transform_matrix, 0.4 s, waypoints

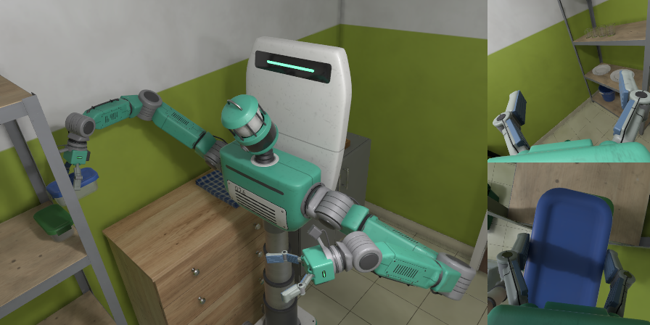R 577 -457 1410, 47 -1 -88, -1 -100 1, 97. L 443 393 1443, 84 -53 -7, -54 -83 -15, 116. Base. Camera 872 811 2128, -57 -63 -52, -71 70 -9
right matrix: 0.884 -0.007 0.468 0.577 -0.004 -1.000 -0.008 -0.457 0.468 0.005 -0.884 1.410; gripper: 0.097
left matrix: -0.016 -0.538 0.843 0.443 -0.162 -0.831 -0.533 0.393 0.987 -0.145 -0.074 1.443; gripper: 0.116
base: 0.000 0.000 0.000

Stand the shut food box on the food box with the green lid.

right matrix: 0.879 -0.008 0.476 0.574 -0.004 -1.000 -0.009 -0.458 0.476 0.006 -0.879 1.412; gripper: 0.088
left matrix: -0.020 -0.537 0.843 0.440 -0.162 -0.830 -0.533 0.393 0.987 -0.147 -0.071 1.443
base: 0.028 0.000 0.000
